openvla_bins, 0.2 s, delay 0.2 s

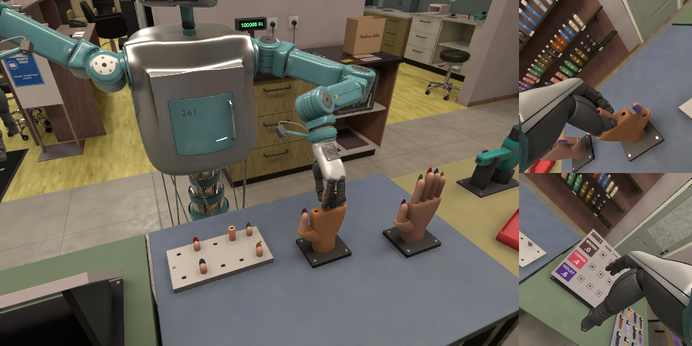R -486 -61 594, 1 83 55, 36 51 -78, 96, tips 15 -12 123, 21 106 124, 4 106 125. L 153 64 727, 1 84 55, -38 -50 78, 9, tips 16 -34 124, 22 -57 126, 3 -58 125. Base. Camera 1431, -1 -83 -56

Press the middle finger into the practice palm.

128 128 128 128 128 128 255 128 128 128 128 128 128 128 128 128 128 130 130 128 128 128 0 127 127 128 128 128 128 128 129 128 128 128 128
